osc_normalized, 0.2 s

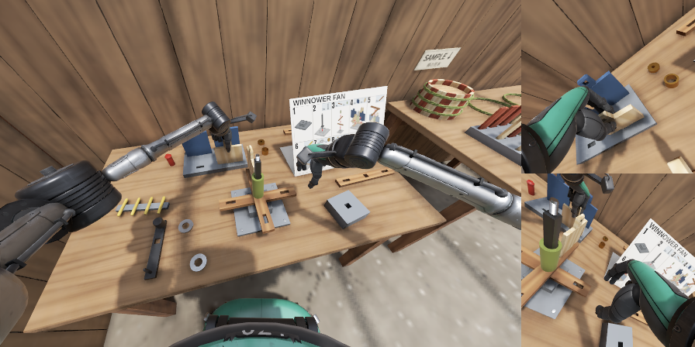R 468 -128 170, -1 6 -100, 97 23 1, 52, tips 15 13 124, 23 80 126, 7 80 126, -10 41 65, -22 39 59. L 669 141 106, -1 0 -100, -97 -25 1, 5, tips 15 -34 124, 24 -53 126, 6 -54 125, -10 -40 60, -21 -39 54. Base. Head 1 42. Camera 133 1 561, 66 1 -75, 2 -100 0

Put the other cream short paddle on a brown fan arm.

[0.000, 0.000, 0.000, 0.000, 0.000, 0.000, -0.09, 0.000, 0.000, 0.000, 0.000, 0.000, 0.000, 0.000, 0.000, 0.000, 0.000, 0.000, 0.000, 0.000, 0.000, 0.000, 0.001, 0.000, 0.006, 0.000, 0.000, 0.000, 1.00, 0.000, 0.000, 0.000, 0.000, 0.006, -0.001, 0.000, 0.000, 0.000, 0.000, 0.000, 0.000, -0.002, 0.000, -0.007, 0.000, 0.000, 0.000, 0.000, 0.000]
